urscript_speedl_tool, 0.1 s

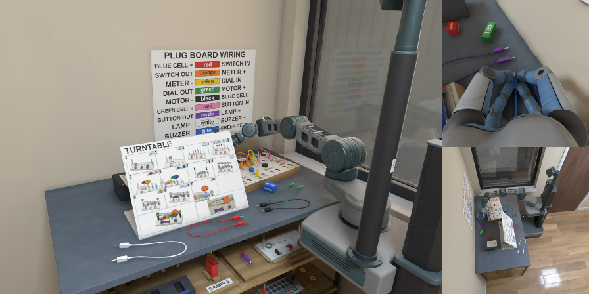R -63 583 1454, -79 60 -9, 34 57 75, 17, tips 0 -18 157, 18 0 157, 0 18 157, -18 0 157. Base. Camera 610, 1 33 94, 100 -2 0

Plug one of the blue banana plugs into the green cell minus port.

speedl(in_tool([0.000, 0.000, 0.000, 0.00, 0.00, 0.00]), a=5)
rq_move(252)
set_thumb([0.000, 0.000, 0.000])
set_index([0.000, 0.000, 0.000])
set_middle([0.000, 0.000, 0.000])
set_ring([0.000, 0.000, 0.000])
set_base([0.000, 0.000, 0.00])
